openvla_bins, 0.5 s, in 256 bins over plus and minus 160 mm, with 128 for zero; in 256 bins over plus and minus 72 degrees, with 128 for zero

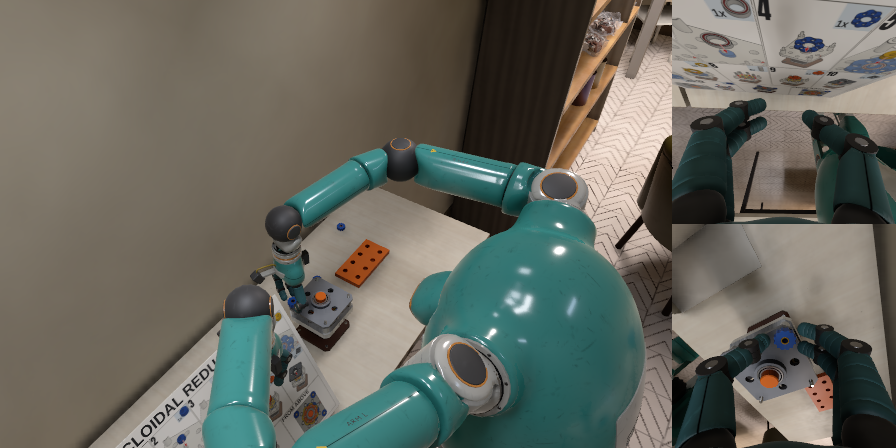R -96 171 1215, 2 73 68, -51 -58 64, 30, tips 0 -24 145, 12 23 147, -12 23 147. L -120 295 951, 3 73 69, 58 -57 58, 39, tips 0 29 145, 12 -27 147, -12 -27 147. Base. Camera 1082, -2 -73 -69

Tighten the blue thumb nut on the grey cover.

128 128 129 126 51 57 61 128 128 128 128 128 128 128 128 128 128 128 128 128 128 128 79 128 128 128 128 128 128 128 128 128 128 128 128
